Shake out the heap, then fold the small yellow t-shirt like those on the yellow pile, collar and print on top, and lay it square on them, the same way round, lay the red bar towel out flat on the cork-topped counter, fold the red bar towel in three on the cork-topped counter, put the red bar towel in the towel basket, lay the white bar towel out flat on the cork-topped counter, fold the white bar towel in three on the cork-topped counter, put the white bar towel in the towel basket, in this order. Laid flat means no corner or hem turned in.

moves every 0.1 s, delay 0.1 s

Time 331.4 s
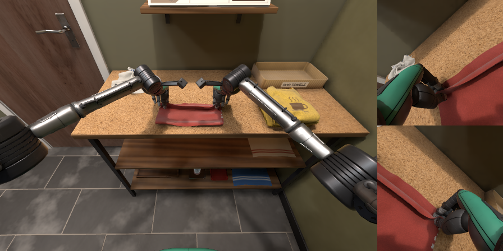C547 R529609381500600504494496600000t515541624i522552626m505550627r488547621l472549610e579574285 L476610382500600503495503400000t514461625i521450626m503447626r487453621l472451609e418560291 E500538

L500499500
Ri496479490m500487493 Lt505464482i498521490l500499500
R501501500502500500500t503521490i497488494m500495495r499506501l499505500 L500500501502500500500t504475489i499511495m501503497r499494501l498494501
R500501501504500500500t501498498i498505499m498509498r499513501l498515501 L500500501504500499500t501499497i500492500m500490499r500487501l498485502
R500501502505500500500t500481501i499517500m498520499r499523501l499522501 L500501502505500499500t501516500i500481500m500487500r500478501l500479501e495500499
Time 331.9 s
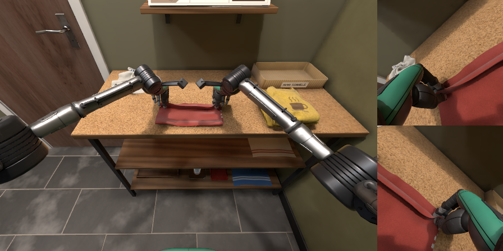C547 R529609381500600505494495600000t515542624i523553626m506551627r488548621l472550610e580575285 L476610383500600505495505400000t514461625i521449626m504447626r487452622l472450609e418560291 E500538

R500499504505500500500t501478501i500516500m499518499r500518500l500516500 L500500504505500500500t500519500i499482500m500484500r500484500
R500500506505500500500t500481501i500515499m500514499r501509499l501507499 L501499505505500500500t500517501i500484500r501492499
R499499507505500501500t500493500i500506499m500505500r501505499l501506499 L501499506505500500500t500507500i500494499r501494499l501494499
R499499508505500501500t500499500 L500499508505500500500t500501500l501496499
